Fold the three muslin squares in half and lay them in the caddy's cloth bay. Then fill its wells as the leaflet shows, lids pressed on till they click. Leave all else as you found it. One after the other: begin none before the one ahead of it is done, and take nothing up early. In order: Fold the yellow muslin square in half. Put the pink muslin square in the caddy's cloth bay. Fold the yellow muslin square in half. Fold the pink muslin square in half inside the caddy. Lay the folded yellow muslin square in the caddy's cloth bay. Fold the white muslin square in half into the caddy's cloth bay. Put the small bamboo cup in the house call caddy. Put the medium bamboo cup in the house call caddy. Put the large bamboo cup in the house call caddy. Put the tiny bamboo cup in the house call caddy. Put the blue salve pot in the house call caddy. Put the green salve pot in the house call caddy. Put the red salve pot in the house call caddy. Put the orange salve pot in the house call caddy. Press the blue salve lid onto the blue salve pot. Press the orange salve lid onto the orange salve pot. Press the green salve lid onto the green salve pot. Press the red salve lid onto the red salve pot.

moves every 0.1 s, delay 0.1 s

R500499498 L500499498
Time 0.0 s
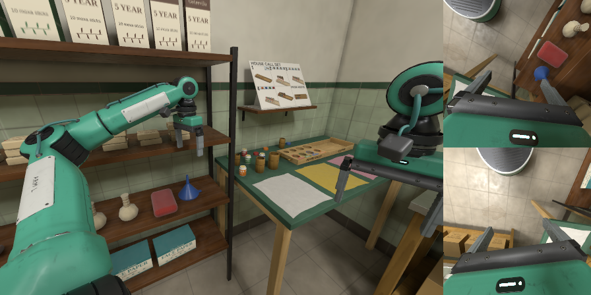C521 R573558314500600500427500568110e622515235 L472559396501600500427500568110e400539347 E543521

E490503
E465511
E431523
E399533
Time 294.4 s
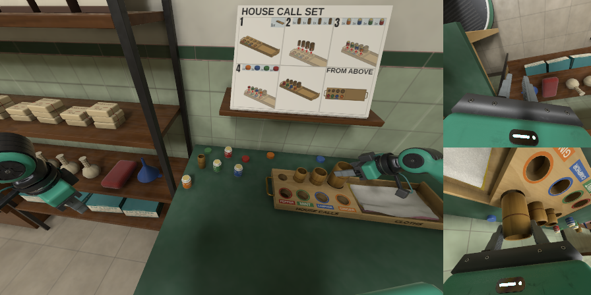C540 R616624363463576553418500443057e663557248 L404607314499599514411493546023e341552238 E492540

R500510499
R500510499
R499509499
R499508499
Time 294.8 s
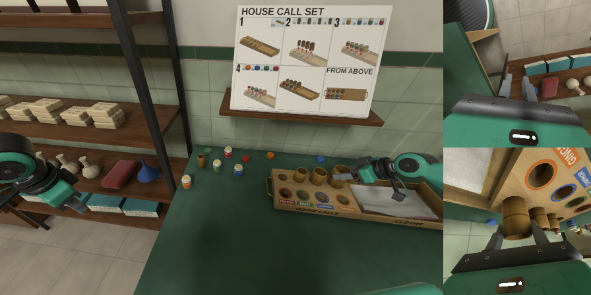C540 R616628363463576553418500443057e663557249 L404607314499599514411493546023e341552238 E492540

R499507499
R500505499
hold
hold
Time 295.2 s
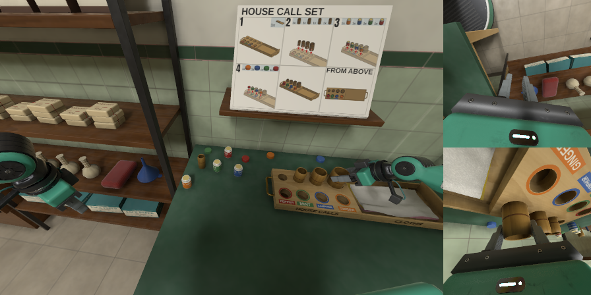C540 R616631363463576553418500443057e663558250 L404607314499599514411493546023e341552238 E492540

hold
R499500499500500500511
hold
hold
hold
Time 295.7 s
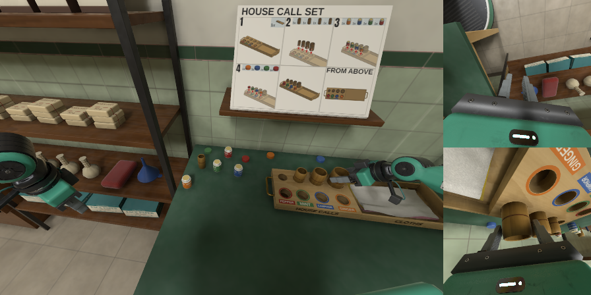C540 R616631363463576553418500443068e663558250 L404607314499599514411493546023e341552238 E492540

R502494496
R505485491
R508475487e501497480
R510469485
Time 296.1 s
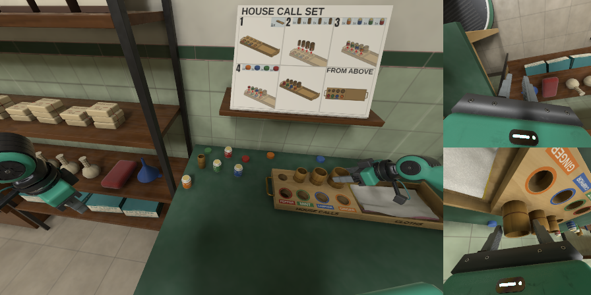C540 R618628361463576553418500443068e663557248 L404607314499599514411493546023e341552238 E492540

R508474487
R504487493
hold
hold
